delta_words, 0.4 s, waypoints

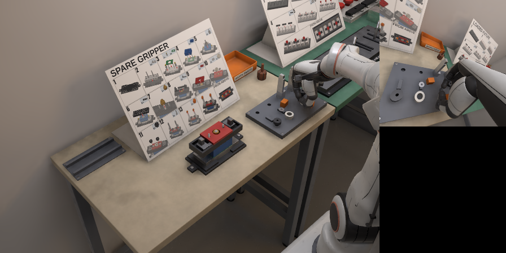R 335 900 1113, -2 100 6, -20 -6 98, 1, tips 24 49 155, 26 80 157, 9 63 94, -14 59 84, -30 58 76. Base. Camera 942, -3 67 74, 100 4 0

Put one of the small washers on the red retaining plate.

R up 26 away 1 tipaway 0 close 1t500503499i500497499m500500502r500500501l501500501 B500500500
